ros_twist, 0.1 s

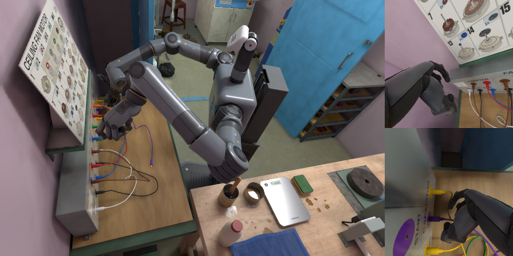R 686 -25 72, 35 57 -74, -5 -78 -62, 19, tips 17 23 108, 26 73 108, 6 44 74, -13 40 66. L 472 387 383, 3 15 -99, -61 -78 -13, 18, tips 18 -22 107, 26 -70 109, 6 -44 75, -13 -40 67. Base. Camera 283 817 951, -7 -67 -74, -99 -6 16

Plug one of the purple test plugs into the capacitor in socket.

right_twist: {linear: {x: -0.100, y: -0.042, z: 0.077}, angular: {x: -0.52, y: -0.14, z: 0.40}}
right_gripper: {position: 0.021}
right_thumb: {thumb_x: 0.000, thumb_y: 0.000, thumb_z: 0.000}
right_index: {index_x: 0.000, index_y: 0.000, index_z: 0.000}
right_middle: {middle_x: 0.000, middle_y: 0.000, middle_z: 0.000}
right_ring: {ring_x: 0.000, ring_y: 0.000, ring_z: 0.000}
left_twist: {linear: {x: 0.000, y: 0.000, z: 0.000}, angular: {x: 0.00, y: 0.00, z: 0.00}}
left_gripper: {position: 0.019}
left_thumb: {thumb_x: 0.000, thumb_y: 0.000, thumb_z: 0.000}
left_index: {index_x: 0.000, index_y: 0.000, index_z: 0.000}
left_middle: {middle_x: 0.000, middle_y: 0.000, middle_z: 0.000}
left_ring: {ring_x: 0.000, ring_y: 0.000, ring_z: 0.000}
cmd_vel: {linear: {x: 0.000, y: 0.000}, angular: {z: 0.00}}
